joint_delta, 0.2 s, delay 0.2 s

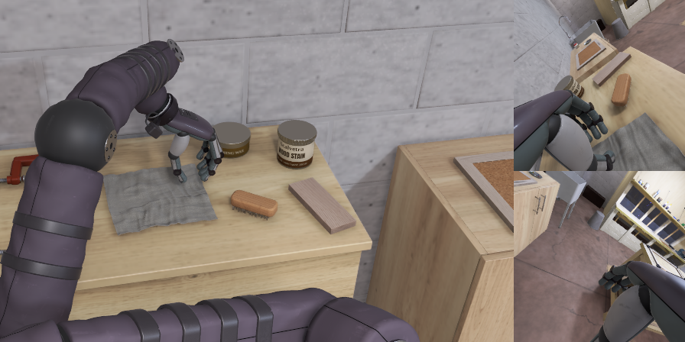R joints -86 41 -55 93 -7 44 42, 556 96 1063, 0 0 -100, 100 0 0, 114, tips 15 -24 137, 21 109 141, 4 109 141, -13 110 136, -28 111 118. L joints 50 16 -32 72 43 61 -76, 242 779 955, 0 0 -100, -95 -32 0, 26, tips 15 -20 139, 21 -61 140, 4 -61 141, -12 -62 136, -27 -64 121. Torso joints 428. Camera 338 -277 1725, 2 81 -58, 100 0 4

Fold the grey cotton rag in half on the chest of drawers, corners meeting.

L510511507539524464463492t500495500i500501500m500501500r500500500l500500500
